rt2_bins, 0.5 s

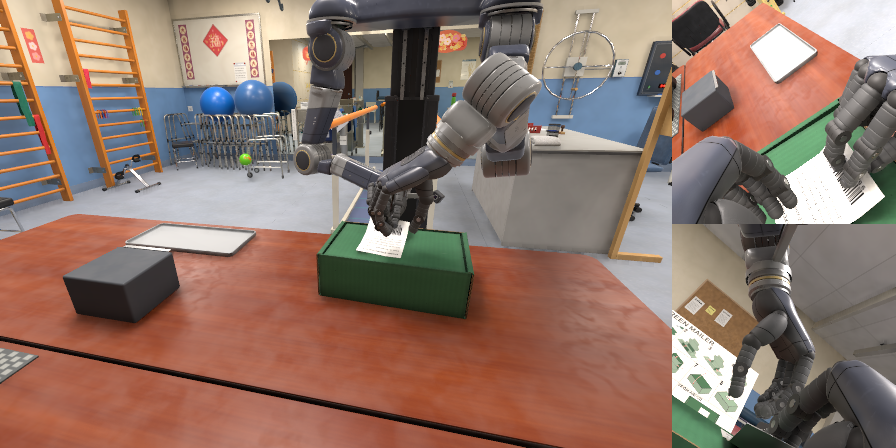R 433 -14 819, 89 -4 -46, 46 -3 89, 0, tips 15 39 123, 24 50 125, 6 52 124, -10 42 57, -22 41 52. L 501 9 846, -9 0 -100, 5 100 0, 24, tips 15 -27 124, 21 -67 125, 4 -66 125, -12 -67 122, -28 -69 109. Base. Camera 1011 24 1052, -90 -22 -38, -24 97 -2

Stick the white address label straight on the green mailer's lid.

0 128 128 128 128 128 128 255 128 128 128 128 128 128 128 129 128 128 128 128 128 128 128 125 108 101 128 128 128 190 128 128 128 128 128 128 128 128 128 128 128 128 128 128 128 128 128 128
